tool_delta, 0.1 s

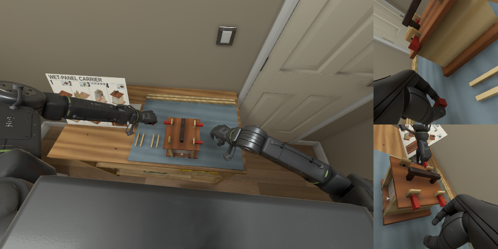R 126 549 234, 0 100 -1, -58 1 82, 12, tips 12 22 105, 13 57 106, 5 36 62, -9 34 55, -18 33 50. L -192 655 387, -6 96 26, -97 1 -25, 1, tips 12 -30 104, 13 -50 105, 5 -37 56, -8 -35 50, -18 -34 45. Base. Head 5 60. Camera 742, 0 87 50, 100 0 0

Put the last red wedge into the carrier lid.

R500500500500500500501t500500500i500500500m500500500r500500500l499500500 L527504479510501538499t501492498i501509498m500500499r500500500l500501500 B500500500
